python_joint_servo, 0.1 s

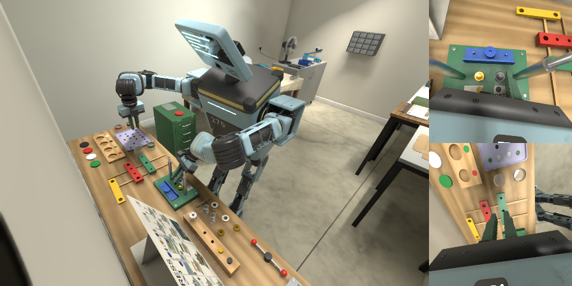R joints 109 68 -74 118 95 -103 -34, 416 -342 221, -1 -1 -100, -99 10 1, 15. L joints 116 2 -121 120 -143 78 -61, 403 -45 57, 63 -18 -76, -27 -96 0, 20. Torso joints 445. Base. Camera 804 539 761, -62 -54 -58, -68 73 5
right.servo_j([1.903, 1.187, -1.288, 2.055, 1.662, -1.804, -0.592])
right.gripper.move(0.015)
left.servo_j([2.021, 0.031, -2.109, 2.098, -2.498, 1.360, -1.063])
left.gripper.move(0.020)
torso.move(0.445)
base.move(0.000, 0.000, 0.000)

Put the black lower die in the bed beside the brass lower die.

left.servo_j([2.009, 0.028, -2.119, 2.083, -2.511, 1.352, -1.062])
left.gripper.move(0.011)
